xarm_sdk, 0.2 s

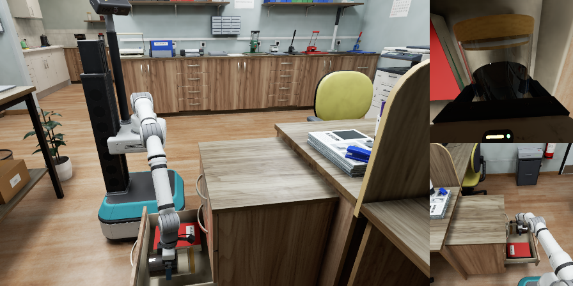R 184 -665 87, -8 1 -100, 0 -100 -1, 100. Camera 271 -1392 955, 13 90 -41, 99 -15 -1
arm.set_servo_cartesian([184.0, -664.7, 87.1, -179.3, 4.5, -0.1])
arm.set_gripper_position(772)

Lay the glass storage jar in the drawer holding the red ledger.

arm.set_servo_cartesian([184.0, -665.9, 72.5, -179.3, 4.7, -0.1])
arm.set_gripper_position(695)
